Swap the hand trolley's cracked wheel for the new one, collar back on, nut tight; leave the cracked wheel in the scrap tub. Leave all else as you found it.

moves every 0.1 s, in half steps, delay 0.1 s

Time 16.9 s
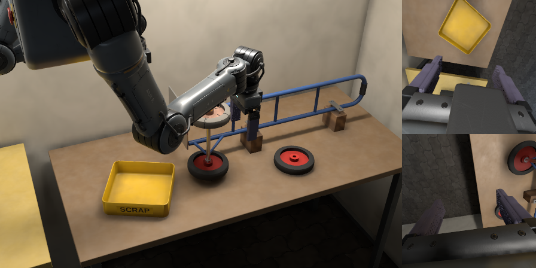C536 R529719559500600500462500592094e476666486 L451703587500600500538500408094e364660563

hold
R502498501
R514490506502500493500
R532476516508498483500
R549460525511496474500
R563442538515494464500
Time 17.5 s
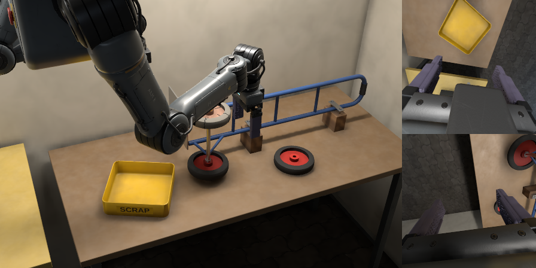C536 R532716561506600503461500592094e478666485 L451703587500600500538500408094e364660563

R570422548521490458500
R565406558528486454500e563484467
R549394567532480453500e576476459
R527390569535472454500e581470456
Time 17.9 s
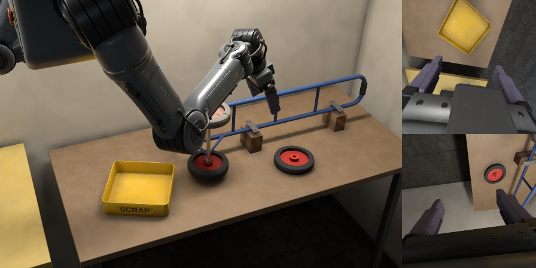C536 R545702569531594516456499590094e489663480 L451703587500600500538500408094e364660563

R495394568536464460500e583462449
R461408557535456469500e585452442
R432434537530450481500e586442437
R427464513516450489500e582432445
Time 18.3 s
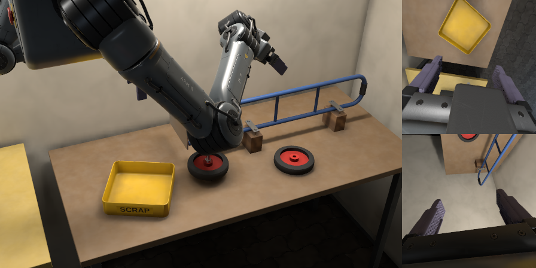C536 R548679584551571548435495576094e508655469 L451703587500600500538500408094e364660563

R440486488500456494500e575424457
R453504466491460498500e570416461
R461522438483464505500e562412457
R472536412474472510500e554408455
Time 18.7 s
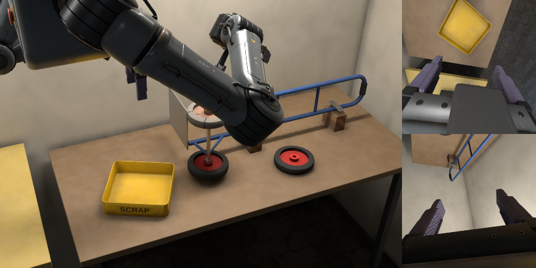C536 R534672586536562569413496549094e525638458 L451703587500600500538500408094e364660563

R483542390466480512500e545406455
R494544373463486515500e535408454
R504540357459494516500e528410452
R510532349457504517500e518418455
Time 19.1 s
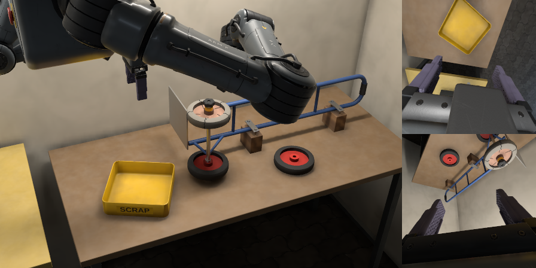C536 R528679565518578560405497532094e535618448 L451703587500600500538500408094e364660563

R511522347457510517500e510422457
R510514349459514516500e504430457
R508504358463518515500e499438461
R505498374466518512500e497448468
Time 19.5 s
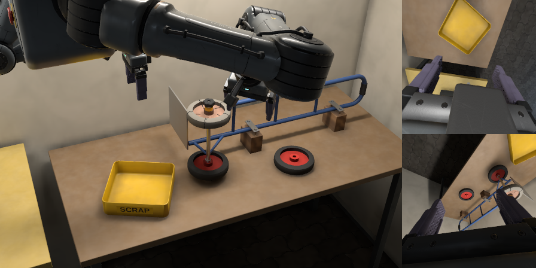C536 R530686528508595530408496538094e537601437 L451703587500600500538500408094e364660563

R503494389470518511500e495456468
R500492406476518509500e493464477
R499490425481514506500e494470479
R497492449485510504500e497478490
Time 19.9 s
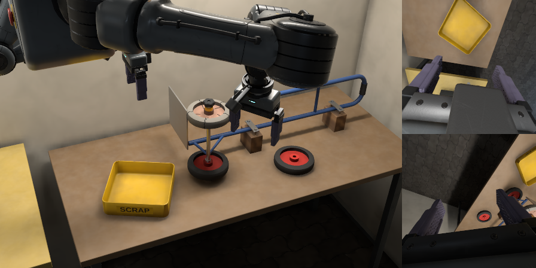C536 R530685503502600508414498551094e536591429 L451703587500600500538500408094e364660563

R497496470490506503500
R500498487
hold
hold
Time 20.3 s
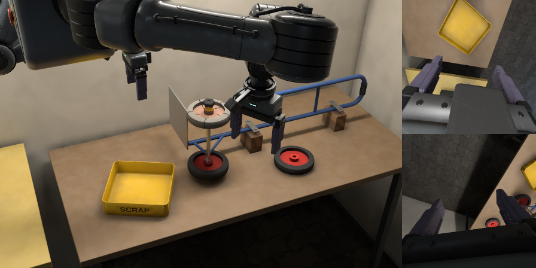C536 R530683495500600500417500556094e535589427 L451703587500600500538500408094e364660563

hold
hold
B500500501
B501500506
B503499513
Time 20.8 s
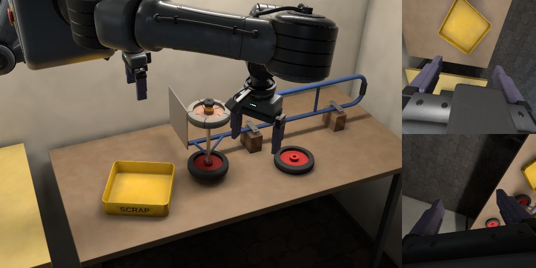C536 R530683495500600500417500556094e535589427 L451703587500600500538500408094e364660563

B504498522
B506498531
B508498539
B509497546
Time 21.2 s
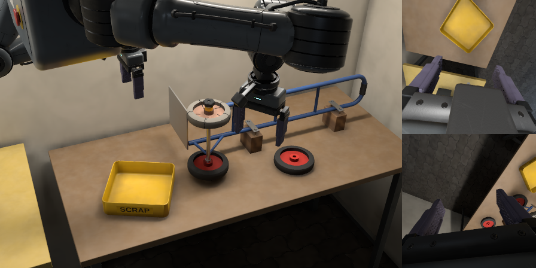C536 R533684504500600500413500549094e542589434 L447703589500600500546500411094e363660559

B510496552
B511496558
B513496564
B514496569
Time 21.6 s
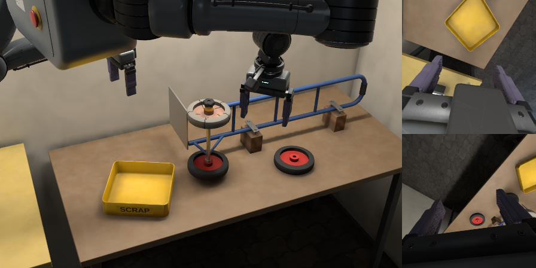C536 R538683523500600500406500533094e557589455 L438703592500600500560500420094e361660549

R500500500 B514496573
B515496576
B515496578
B516496579
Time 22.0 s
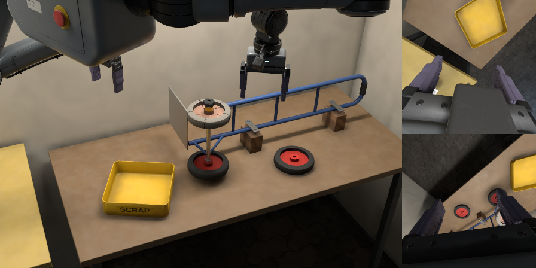C536 R539684546500600500401500514094e573589487 L428703595500600500575500433094e360660535

B516495580
B515495580
B515496578
B515496575
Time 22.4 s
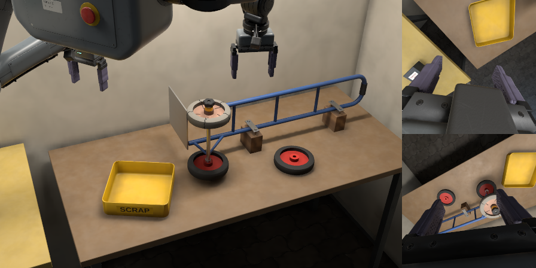C536 R533683578500600500401500486094e582589526 L413703594500600500590500457094e364660520

B514496572
B513496569
B513496564
B512496558
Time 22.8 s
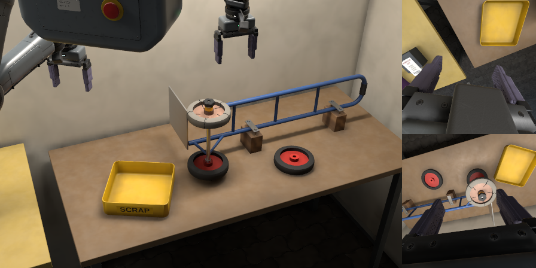C536 R522684602500600500407500464094e581589563 L401703591500600500597500478094e370660508

B510497552
B508497545
B507498538
B506498530
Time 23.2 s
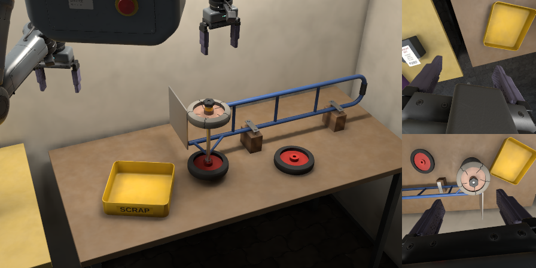C536 R511684617500600500413500450094e575589589 L394703587500600500600500493094e376660500

B504498522
B503499513
hold
hold
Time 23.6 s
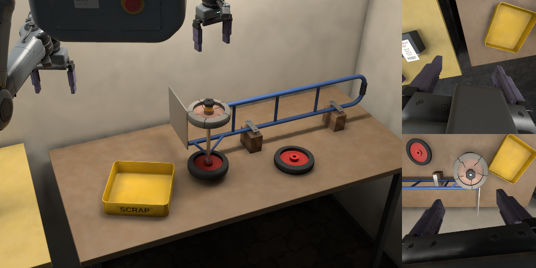C536 R507683622500600500416500446094e571589600 L391703585500600500600500499094e379660496

hold
hold
hold
E494500
E475500
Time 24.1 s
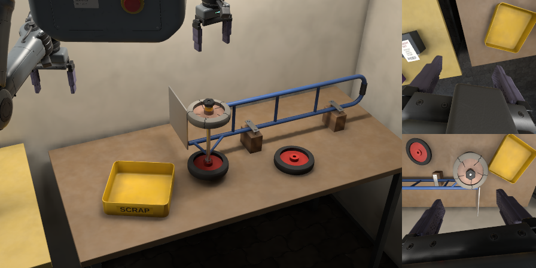C536 R507683622500600500416500446094e571589600 L391703585500600500600500499094e379660497

E446500
E415500
E387500
E365500
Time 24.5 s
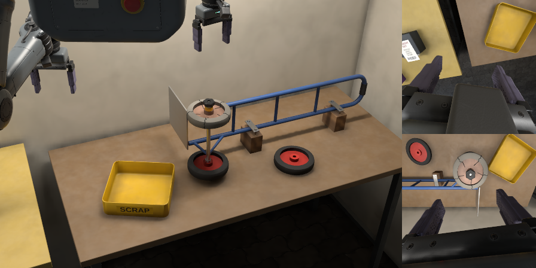C536 R507683622500600500416500446094e571589600 L391703585500600500600500499094e379660497

E351500
E347500
E352500
E367500
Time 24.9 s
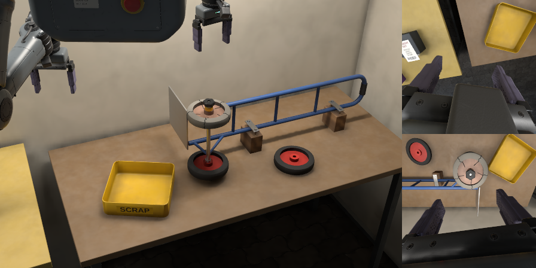C536 R507683622500600500416500446094e571589600 L391703585500600500600500499094e379660497

E389500
E419500
E453500
hold
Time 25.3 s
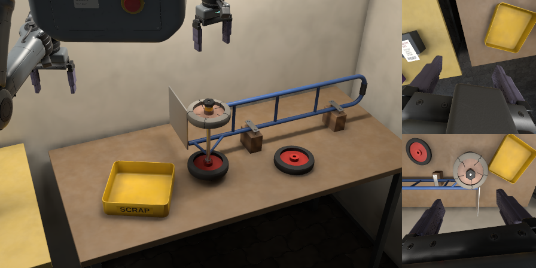C536 R507683622500600500416500446094e571589600 L391703585500600500600500499094e379660497

hold
hold
hold
hold
hold
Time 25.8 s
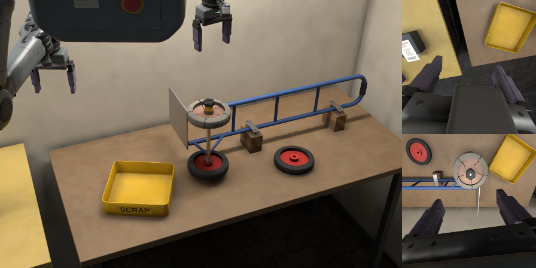C536 R507683622500600500416500446094e571589600 L391703585500600500600500499094e379660497

hold
R500506500e500506500 L500506500e500506500
R500518500e500518500 L500518500e500518500
R500528500e500528500 L500528500e500530500
R500538500e500538500 L500538500e500538500
R500546500e500544500 L500546500e502540499
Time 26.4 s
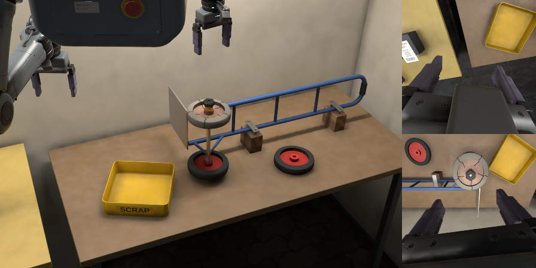C536 R507687622500600500416500446094e571592600 L391707585500600500600500499094e379664497

R500552500e498548501 L500552500e501540497
R500546500e498544501 L500546500e499540498
R500540500e500540500 L500540500e500540500
R500538500e500538500 L500538500e500540500
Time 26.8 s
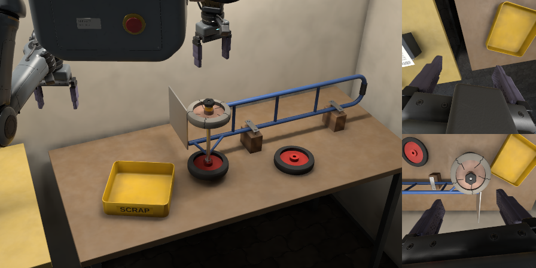C536 R507697622500600500416500446094e571602600 L391717585500600500600500499094e379673496

R500540500e500540500 L500540500e500540500
R500538500e500540500 L500538500e500540500
R500538500e500538500 L500538500e500540500
R500540500e500540500 L500538500e500540500
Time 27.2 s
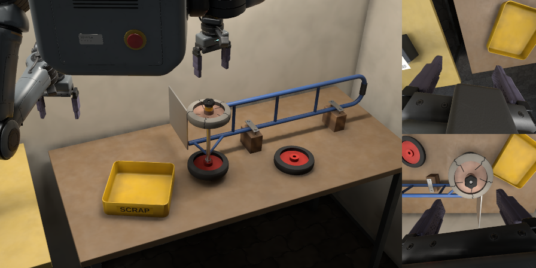C536 R507706622500600500416500446094e571611600 L391726585500600500600500499094e379682496

R500540500e500540500 L500540500e500540500
R500538500e500538500 L500538500e500540500
R500538500e500538500 L500538500e500540500
R500540500e500540500 L500540500e500540500
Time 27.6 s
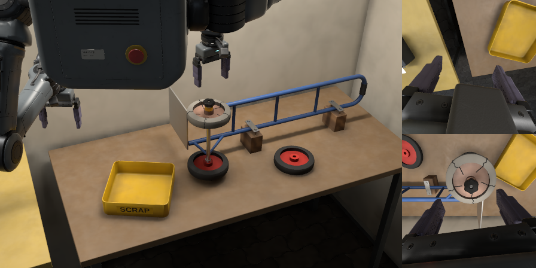C536 R507716622500600500416500446094e571620600 L391735585500600500600500499094e379691496

R500540500e500540500 L500540500e500540500
R500538500e502540499 L500538500e500540500
R500532500e502536499 L500532500e498540501
R500522500e502526499 L500522500e498534501
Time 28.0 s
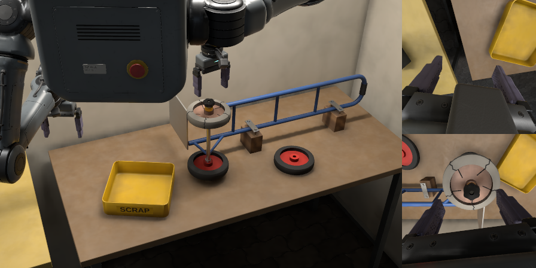C536 R507725622500600500416500446094e571629600 L391744585500600500600500499094e379700496

Re502512499 Le500518500
L500502500
hold
hold
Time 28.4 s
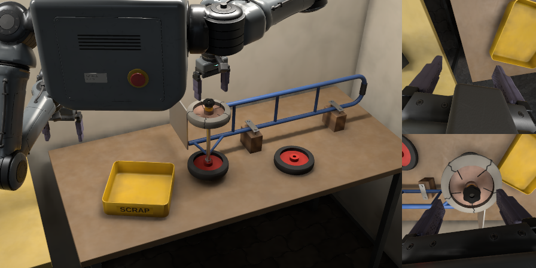C536 R507727622500600500416500446094e571632600 L391747585500600500600500499094e379704497

hold
R496514500500508500464
R491528501500518500500
R491538501500524500500
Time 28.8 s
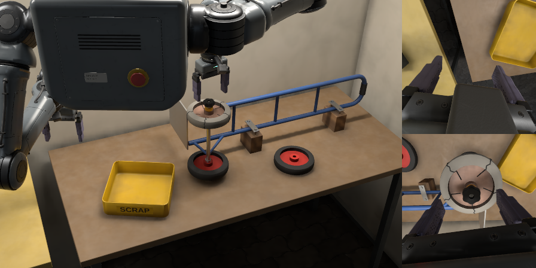C536 R506729622500600500414500449094e571633600 L391747585500600500600500499094e379704497

R496542500500526500500
R499536498500516500500
R500524500500504500460
R500512500500500500460
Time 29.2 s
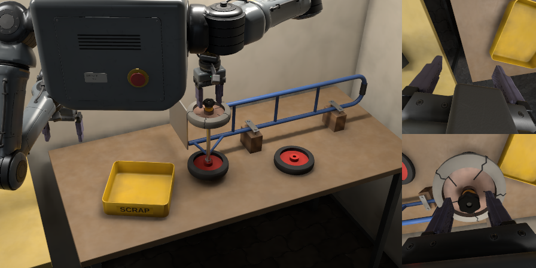C536 R505737622500600500407500462051e569638602 L391747585500600500600500499094e379704497

R498504501500500500460
R500502500500500500490
R500502500500500500490
R500502500500500500490
hold
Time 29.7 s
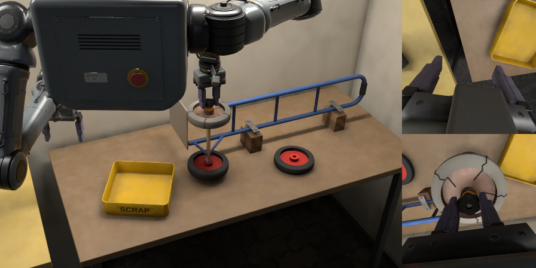C536 R505738622500600500407500462038e569639602 L391747585500600500600500499094e379704496

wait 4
R500502500500484500500
R500502500500462500500
R500502500500432500500e496488505
R500502500500406500500
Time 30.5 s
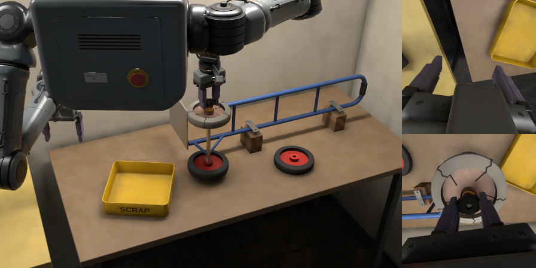C536 R505738622500600500413500451038e569639602 L391747585500600500600500499094e379704496

R500502500500394500500
R500502500500392500500e498490504
R500502500500394500500
R500502500500394500500e492484507
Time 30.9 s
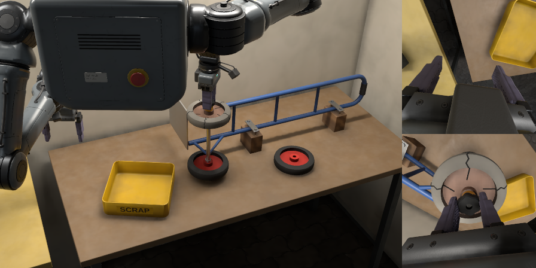C536 R505738622500600500480500402038e568636603 L391747585500600500600500499094e379704496

R500502500500394500500
R500502500500394500500
R500502500500394500500e494486506
R500502500500394500500
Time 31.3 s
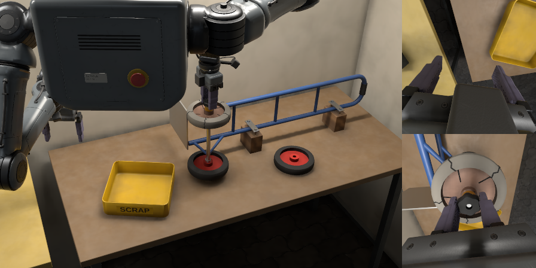C536 R505738622500600500548500412038e567633604 L391747585500600500600500499094e379704497

R500502500500392500500
R500502500500394500500e492484507
R500502500500394500500 Le500500500
R500504500500394500500
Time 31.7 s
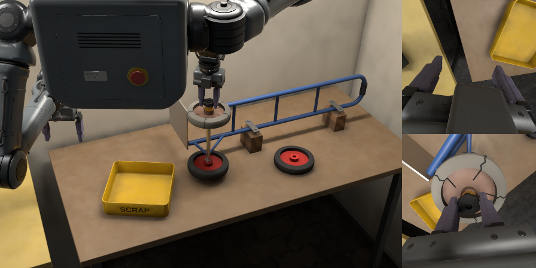C536 R505738622500600500599500484038e565630605 L391747585500600500600500499094e379703496

R500504500500394500500e503504498
R500504500500394500500
R502504499500396500500
R502504499500396500500e503504498
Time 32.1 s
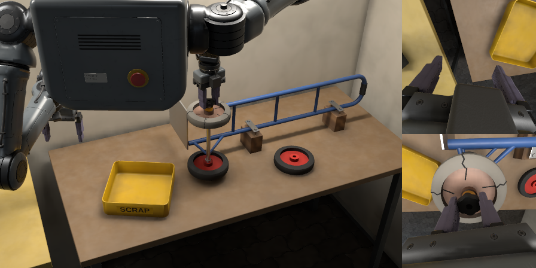C536 R505738622500600500579500561038e565629605 L391747585500600500600500499094e379704497

R502504499500394500500
R502504499500394500500
R502504499500396500500e500504500
R502504499500396500500e503516498
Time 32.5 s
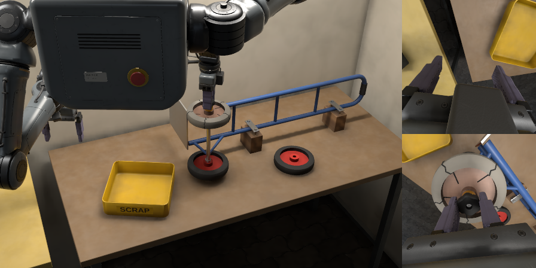C536 R505738622500600500511500599038e565628606 L391747585500600500600500499094e379704496

R502504499500394500500
R502504499500400500500
R503504501500432500500
R501504502500466500511
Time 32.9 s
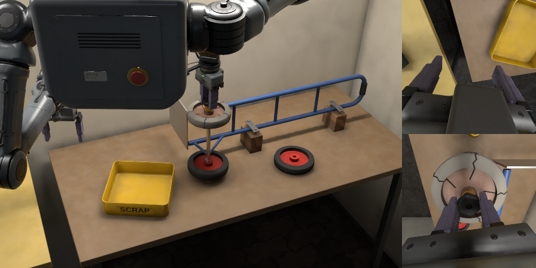C536 R505738622500600500440500580038e565629605 L391747585500600500600500499094e379703496

R501502502500486500500
hold
hold
R500502500
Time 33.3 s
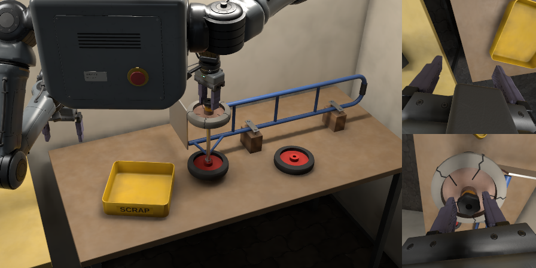C536 R505738622500600500433500574047e565628605 L391747585500600500600500499094e379703496

hold
R500500500500504500500
R500498500500518500500
R500500500500536500500
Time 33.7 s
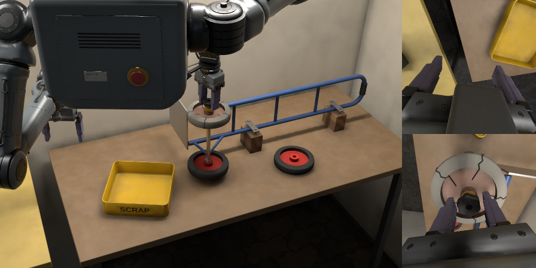C536 R505738622500600500435500576049e565629605 L391747585500600500600500499094e379703496

R500500500500566500500e502506499 Le500502500
R500500500500594500500
R500500500500606500500
R502500499500610500500
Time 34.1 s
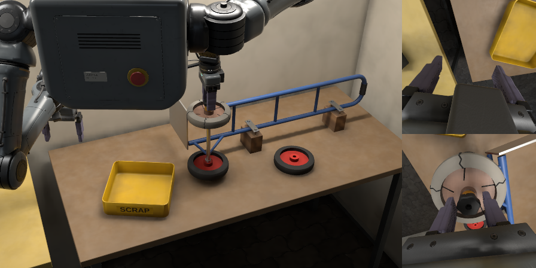C536 R505738622500600500487500599049e566630605 L391747585500600500600500499094e379704496

R500500500500610500500e503510498
R500500500500608500500
R498500501500608500500
R500500500500608500500
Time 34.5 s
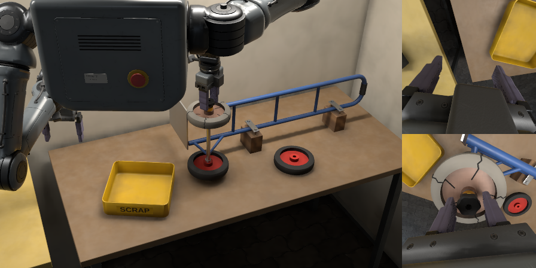C536 R505738622500600500557500582049e567633604 L391747585500600500600500499094e379705497

R500500500500608500500e501512497
R500500500500610500500
R500502500500610500500
R500502500500608500500e501512497
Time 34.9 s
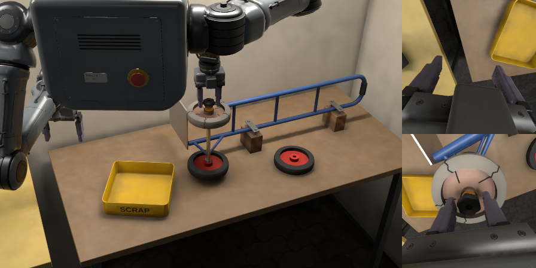C536 R505738622500600500600500503049e568636603 L391747585500600500600500499094e379704497

R500500500500608500500
R500498500500608500500
R501500497500608500500
R500500500500610500500e501510497
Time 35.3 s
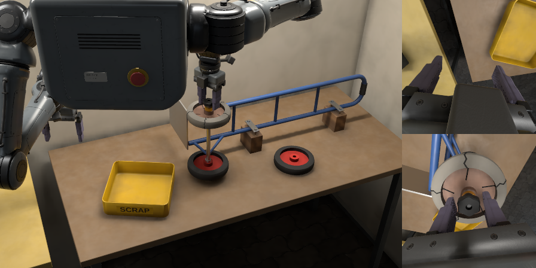C536 R505738622500600500569500428049e569640602 L391747585500600500600500499094e379704496

R500500500500610500500
R500500500500608500500
R500502500498608501500e500502500
R500502500500608500500e497484507
